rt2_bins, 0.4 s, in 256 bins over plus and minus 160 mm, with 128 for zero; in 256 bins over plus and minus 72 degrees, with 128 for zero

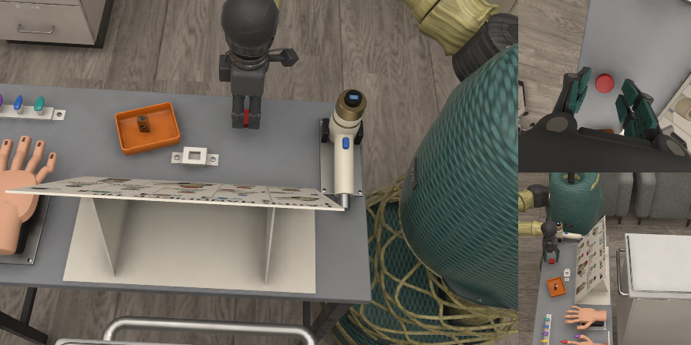R 541 -60 44, 0 0 -100, -8 100 0, 54. Camera 489 485 844, 2 -46 -89, -99 -11 4

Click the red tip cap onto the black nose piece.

0 127 128 117 128 128 128 133
